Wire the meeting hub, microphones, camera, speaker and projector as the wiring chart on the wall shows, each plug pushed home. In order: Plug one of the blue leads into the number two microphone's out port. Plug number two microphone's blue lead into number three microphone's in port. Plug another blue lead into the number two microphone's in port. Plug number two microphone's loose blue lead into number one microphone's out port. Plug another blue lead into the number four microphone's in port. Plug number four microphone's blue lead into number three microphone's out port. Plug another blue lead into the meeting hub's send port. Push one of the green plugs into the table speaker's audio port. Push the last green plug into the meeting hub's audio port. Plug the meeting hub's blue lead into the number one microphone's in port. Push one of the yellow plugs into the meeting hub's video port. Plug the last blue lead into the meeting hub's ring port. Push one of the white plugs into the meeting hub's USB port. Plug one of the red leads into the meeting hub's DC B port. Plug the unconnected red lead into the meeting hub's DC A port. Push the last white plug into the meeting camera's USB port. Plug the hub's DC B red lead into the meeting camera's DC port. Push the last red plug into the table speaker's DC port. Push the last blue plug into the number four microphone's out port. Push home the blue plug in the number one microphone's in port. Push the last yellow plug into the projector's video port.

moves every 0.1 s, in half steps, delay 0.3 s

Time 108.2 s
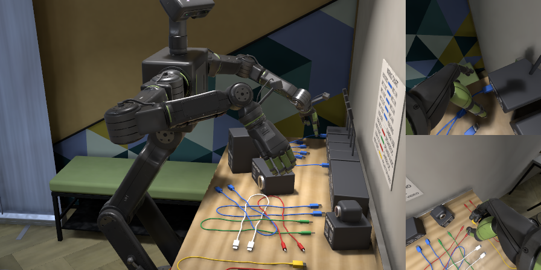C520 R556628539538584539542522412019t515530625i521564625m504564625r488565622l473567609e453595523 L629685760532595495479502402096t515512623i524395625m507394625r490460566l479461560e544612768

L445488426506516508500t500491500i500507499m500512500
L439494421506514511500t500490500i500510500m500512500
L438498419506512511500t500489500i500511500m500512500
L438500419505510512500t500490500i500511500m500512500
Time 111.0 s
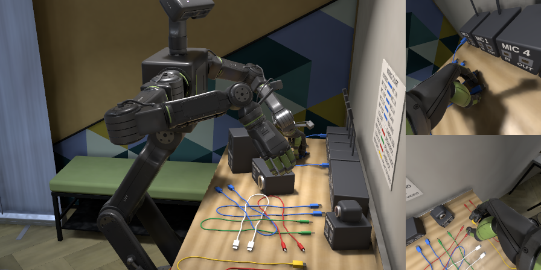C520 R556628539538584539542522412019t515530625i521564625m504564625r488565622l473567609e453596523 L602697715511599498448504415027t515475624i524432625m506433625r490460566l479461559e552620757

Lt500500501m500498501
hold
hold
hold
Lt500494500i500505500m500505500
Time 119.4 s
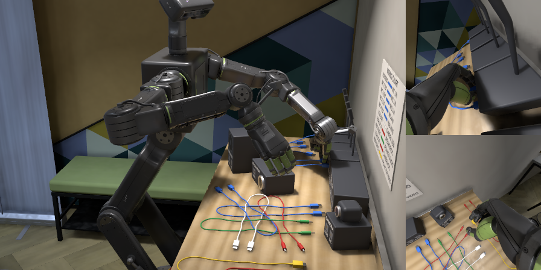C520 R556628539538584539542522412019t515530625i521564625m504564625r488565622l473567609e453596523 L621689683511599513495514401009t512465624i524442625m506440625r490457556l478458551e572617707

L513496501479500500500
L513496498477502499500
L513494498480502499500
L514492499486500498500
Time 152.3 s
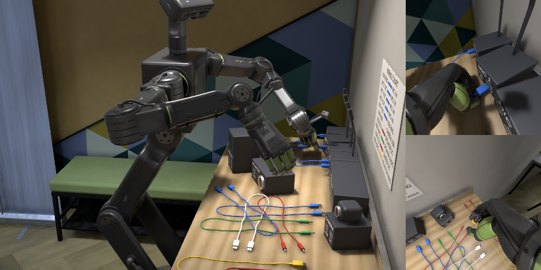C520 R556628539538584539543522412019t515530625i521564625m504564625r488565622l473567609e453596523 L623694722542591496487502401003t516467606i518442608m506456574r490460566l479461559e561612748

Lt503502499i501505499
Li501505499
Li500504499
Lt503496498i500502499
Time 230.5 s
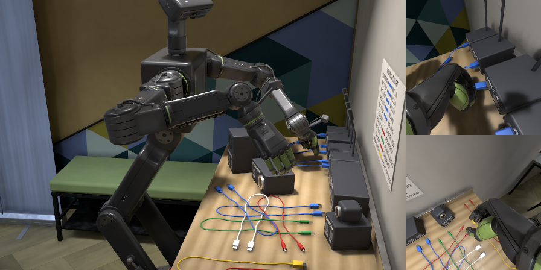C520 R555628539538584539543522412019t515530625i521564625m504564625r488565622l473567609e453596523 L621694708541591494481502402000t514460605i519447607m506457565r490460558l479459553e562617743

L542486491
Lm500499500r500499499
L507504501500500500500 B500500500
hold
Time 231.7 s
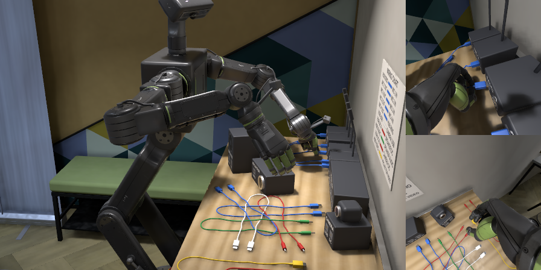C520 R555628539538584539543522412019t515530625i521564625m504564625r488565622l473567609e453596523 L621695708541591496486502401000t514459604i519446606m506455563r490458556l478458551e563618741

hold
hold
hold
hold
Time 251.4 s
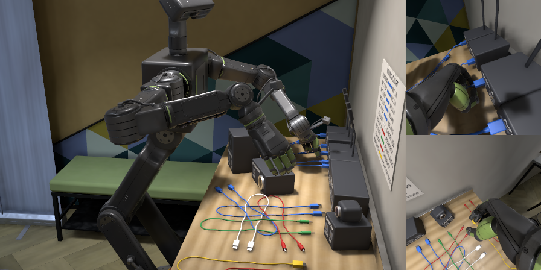C520 R556628539538584539543522412019t515530625i521564625m504564625r488565622l473567609e453596523 L622695703541591493480502402005t517468607i518438607m507456572r490459564l478461558e564618740

Li500502500l501500501
Li500502500
hold
hold
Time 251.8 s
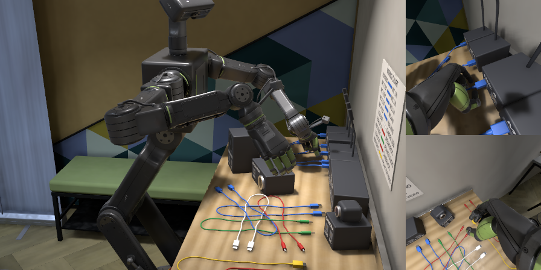C520 R556628539538584539543522412019t515530625i521564625m504564625r488565622l473567609e453596523 L621694705541591493479502402010t518470607i517434608m507456574r490460566l479460559e563618742

Rt500498500i500502501
Rt499490502i501512503m500507502r500496497l500499500
Rt499475502i502527502m500521503r501482484l503487494
Rt500465499i502532499m501533501r502474463l506476480
Rt501468497i502529496m502533499r502481453l506475462
Rm502522497l503487461
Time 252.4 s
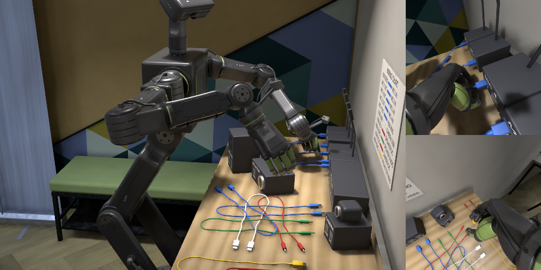C520 R556628539538584539543522412031t515524626i521572628m504568626r488562620l473566609e453596523 L621694705541591493479502402009t518470607i518436608m507456574r490460566l479461560e563618742

Rl501496472
Rr500502494
Rm500501500r500501496l500500496
R499506507499502502500t500516501i500488501m500487500r500501497l500500498 L496490502
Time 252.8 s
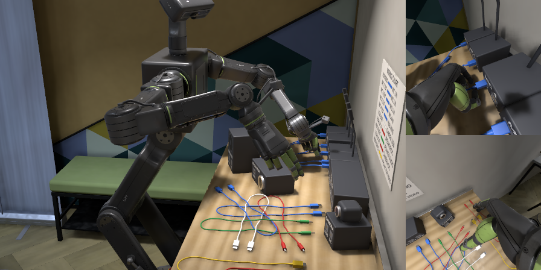C520 R556628539538584539543522412096t515489623i524605624m506604626r490538571l479539568e453596523 L621694705541591493479502402009t518470607i518436608m507456574r490460566l479461560e563618742

R501520514497506503500 L490474505
R505542528492514506500t500514500i500487500m500488500 L485450511497504500500
R509566542488522511500t500512500i500489500m500488500 L476426522496510499500
R520566560486532517500t500514500i500488500m500488500 L468410531493518499500
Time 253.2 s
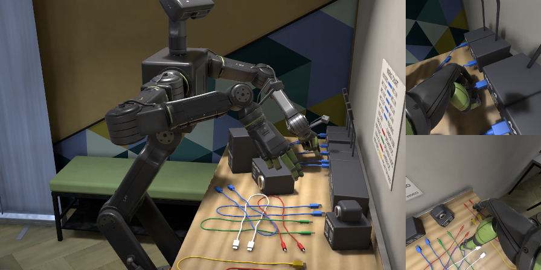C520 R556629540537584539541522412087t515496625i523599626m506599625r490540567l479539560e453596523 L621693705541591493479502402009t518470607i518436608m507456574r490460566l479461560e563618742

R533544571483540520500t500514500i500488500m500488500 L463406540489524498500
R536516568483538517500t500511500i500488500m500488500 L464408545487528499500
R529498552487528512500t500509500i500488500m500488500 L461406548487530499500
R515490529493516508500t500501500i500498500m500498500 L459404547486530501500
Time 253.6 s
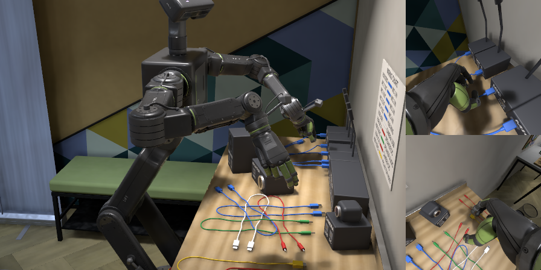C520 R559642549535591524522517404055t515513624i523584625m506584625r490540566l479539560e467596521 L615677709541590486470498405009t518470607i518436608m507456574r490460566l479461560e558610753

Rt501518496i499491499m500492498r500501498l500501498 L458404546486530501500
R497496500500502500500t500503500i500496500m500496500r500501500l500501500 L459404544489532501500
Rl500500501 L462404544489532501500
Rt500506499i500495499m500496499r500499500l500500501 L465410541489530504500
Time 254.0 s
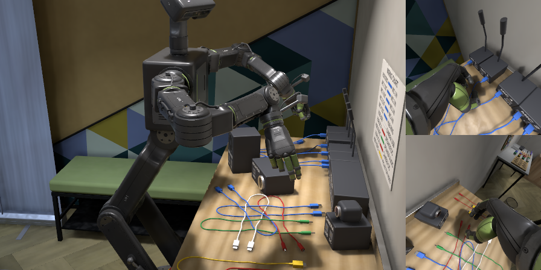C520 R565643557530595511504510401036t515522624i523573625m506574625r490540566l479539559e494598524 L608657719535588468450489414009t518470607i518436608m507456574r490460566l479461560e540600773

Rt500497500i501500500m500499500r500499500 L469416539489528504500
Ri500501500 L474430533490524502500
Rt499494501m500502501 L480452523493516502500
Rr500501500 L487470512496510502500
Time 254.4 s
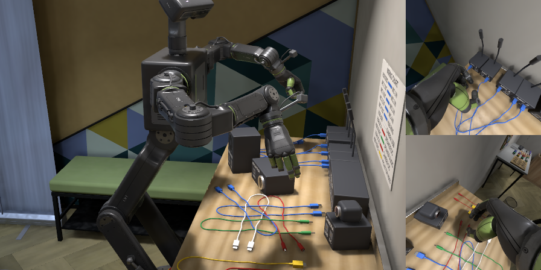C520 R564643557531595511503511401020t516531623i523566625m506567624r490540566l478539560e495598524 L599637727525585454433481428009t518470607i518436608m507456574r490460566l479461560e517596784

hold
hold
L498498499
hold
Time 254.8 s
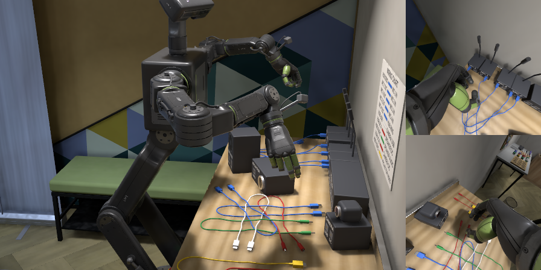C520 R565643557530595511503511401028t515526624i523568625m506568625r490540566l478540559e495598524 L596628731519583448426477437009t518470607i518436608m507456574r490460566l479461560e508596786

R497498500
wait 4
R498500496 L497498497
hold
L496498499
hold
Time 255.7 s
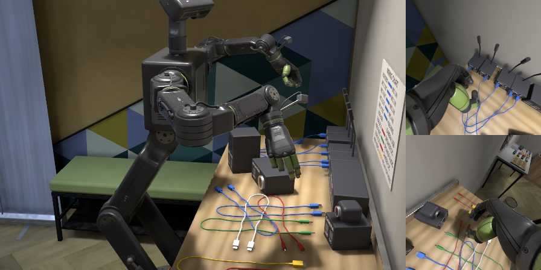C520 R565643557530595511503511401028t515525624i523568625m506568625r490541566l478540559e495598524 L596628731519583448426477437009t518470607i518436608m507456574r490460566l479461560e508596786

hold
hold
B501502505
B503505513
B505508523
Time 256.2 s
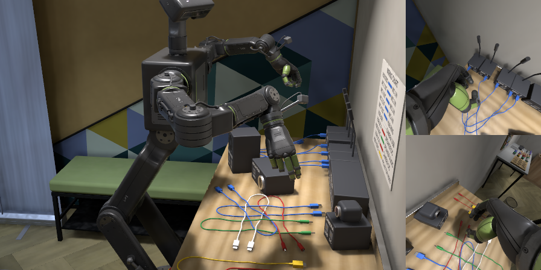C520 R565643557530595511503511401028t515525624i523568625m506568625r490541566l478540559e494598524 L596628731519583448426477437009t518470607i518436608m507456574r490460566l479461560e507596786

B506511532
B508514541
B510517549
B511520557
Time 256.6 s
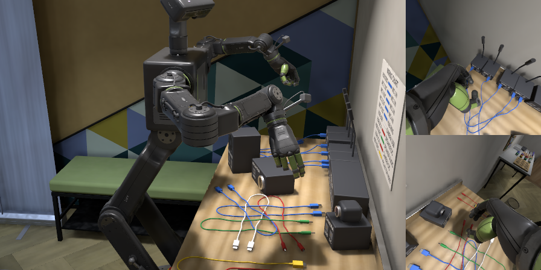C520 R569643561530595512507511401028t515525624i523568625m506568625r490541566l478540559e500598526 L594628737521583449428477434009t518470607i518436608m507456574r490460566l479461560e504596789

B512523563
B513525569
B514526573
B514528578
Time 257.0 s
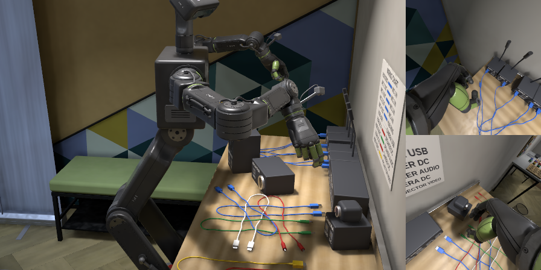C520 R587643582528595516521511403028t515525624i523568625m506568625r490541566l478540559e524598538 L587628759528583452438477425009t518470607i518436608m507456574r490460566l479461560e490596798

B515529581
B515530582
B515529581
B515529582
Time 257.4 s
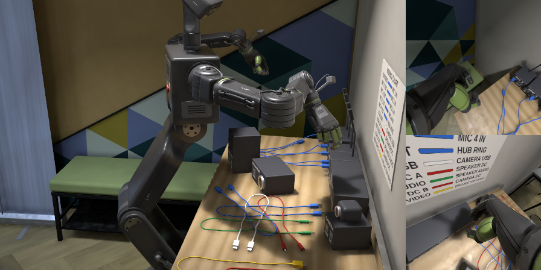C520 R608643619524595522541511410028t515525624i523568625m506568625r490541566l478540559e556598561 L570628792538583459456477413009t518470607i518436608m507456574r490460566l479461560e467596808

B514528580
B514528576
B514526572
B513524567
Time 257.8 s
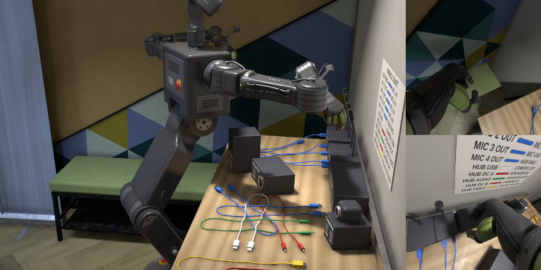C520 R621643664518595527562511422028t515525624i523568625m506568625r490541566l478540559e585598596 L542628823546583470479477405009t518470607i518436608m507456574r490460566l479461560e438596813

B511522561
L501496496502500501500 B510519554
L500496494 B509516547
B508513539
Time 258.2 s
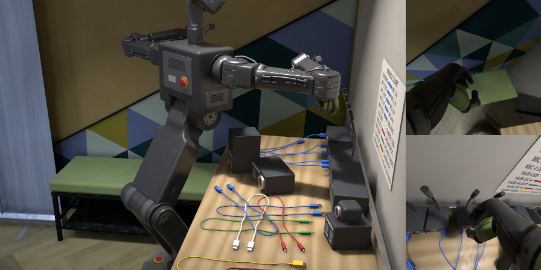C520 R623643707511595530578510438028t515525624i523568625m506568625r490541566l478540559e603598632 L511628844552583480500477403009t518470607i518436608m507456574r490460566l479461560e412596812

B506510529
B504507520
B502504511
hold
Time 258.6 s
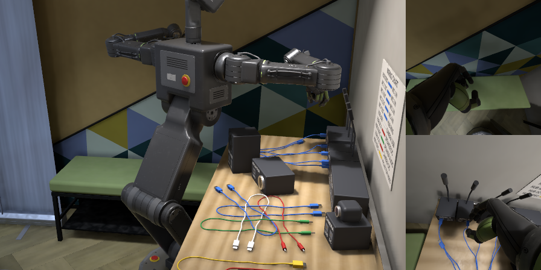C520 R620643734507595531586510450028t515525624i523568625m506568625r490541566l478540559e610598657 L489628854554583488514477404009t518470607i518436608m507456574r490460566l479461560e396596808

hold
hold
hold
hold
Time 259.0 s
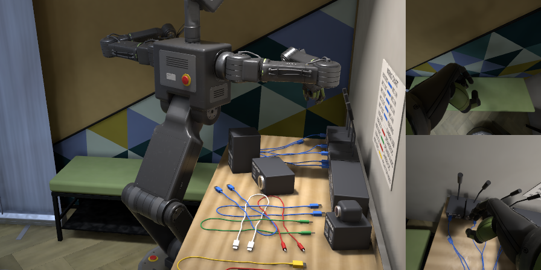C520 R618643742506595532588510453028t515525624i523568625m506568625r490541566l478540559e611598664 L483628856554583491518478404009t518470607i518436608m507456574r490460566l479461560e391596807

hold
hold
hold
R495510503497508500500
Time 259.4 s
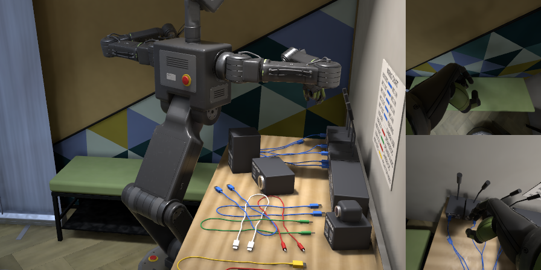C520 R618643741506595532588511453028t515525624i523568625m506568625r490541566l478540559e611598664 L483628856554584491518478404009t518470607i518436608m507456574r490460566l479461560e391596807

R488526511494516500500
R480548523492526501500
R472566532487534499500e510510599
R469580539485542503500e503504619
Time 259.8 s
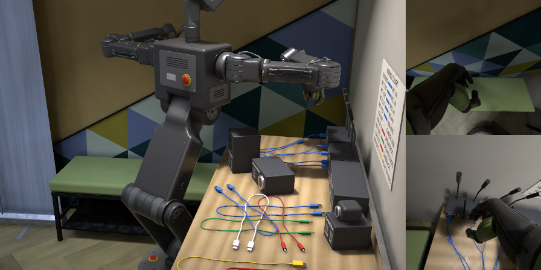C520 R617645742507595530586510450028t515525624i523568625m506568625r490541566l478540559e612598666 L483628856554584491518478404009t518470607i518436608m507456574r490460566l479461560e391596807

R467584541483548504500e493498627
R467586541483548504500e482504625
R469586539483548504500e472508621
R472582532488540505500e468512602
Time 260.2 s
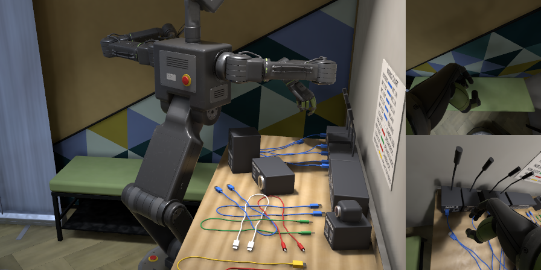C520 R612660749512598518569505428028t515525624i523568625m506568625r490541566l478540559e613601686 L483628856554584491518478404009t518470607i518436608m507456574r490460566l479461560e391596807

R480572523492530506500e470510577
R490554512496518505500e478506550
R497536503e489506522
R501516498
